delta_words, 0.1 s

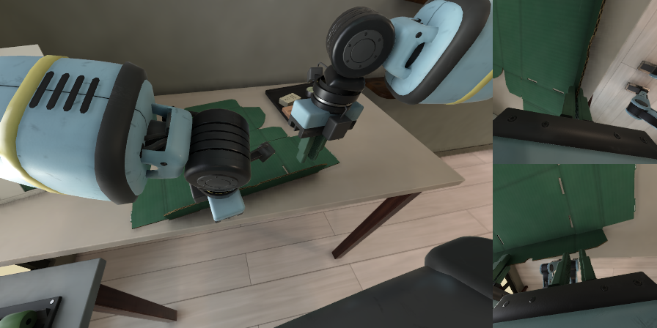R 129 288 284, -8 100 -2, 94 8 33, 17. L -56 345 213, -13 95 30, 34 32 -88, 2. Base. Head -17 48. Camera 394, 0 74 67, 100 0 0

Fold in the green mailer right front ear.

R right 48 down 4 near 6 tipnear 1 tipleft 2 close 17 L right 1 down 2 near 1 tipright 1 close 2 B500500500 E500499
